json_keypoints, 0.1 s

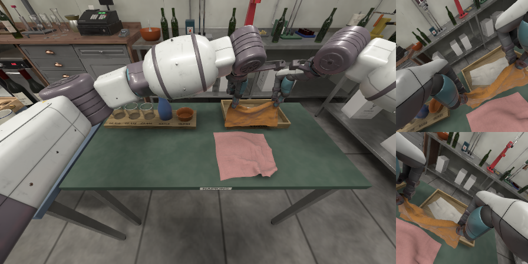R 745 -327 997, 0 4 -100, 100 1 0, 0, tips 23 42 153, 26 60 154, 8 56 78. L 737 -148 996, -1 -4 -100, -100 0 1, 0, tips 22 -41 153, 27 -59 154, 9 -56 78. Base. Head 0 46. Camera 233 0 1333, 70 0 -72, 0 -100 0
{"right": {"points": [744.9, -332.5, 1117.0, 734.7, -327.4, 997.2, 754.7, -327.2, 997.1], "thumb": [22.8, 42.0, 153.5], "index": [26.2, 60.4, 153.9], "middle": [8.5, 55.6, 78.4]}, "left": {"points": [738.7, -144.1, 1116.0, 727.2, -148.5, 996.2, 747.2, -148.4, 996.0], "thumb": [21.6, -40.9, 153.1], "index": [26.6, -59.3, 153.6], "middle": [9.1, -56.0, 78.3]}, "base": [0.0, 0.0, 0.000], "head": [0.001, 0.801]}

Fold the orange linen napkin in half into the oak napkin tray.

{"right": {"points": [768.0, -384.4, 1116.0, 757.7, -379.6, 996.2, 777.7, -379.0, 996.1], "thumb": [22.8, 56.0, 149.5], "index": [27.9, 49.4, 149.5], "middle": [8.5, 55.7, 78.3]}, "left": {"points": [759.7, -193.2, 1115.0, 749.4, -198.8, 995.1, 769.4, -198.4, 995.1], "thumb": [22.6, -53.7, 149.2], "index": [28.0, -48.4, 149.2], "middle": [9.2, -56.0, 78.3]}, "base": [0.2, 0.0, 0.000]}
